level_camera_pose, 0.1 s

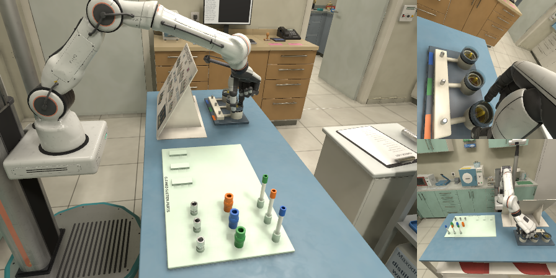R 140 468 1061, 0 100 -1, 44 1 90, 37, tips 21 26 176, 21 108 178, 9 62 105, -14 57 94, -31 55 85. Base. Camera 541, 2 52 86, 100 -4 0
R535617515500600499544501590037t500500500i500500500m500500500r500500500l500500500 B500500500

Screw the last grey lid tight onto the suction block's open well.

R535617515500600499545500589030t500505500i500494499
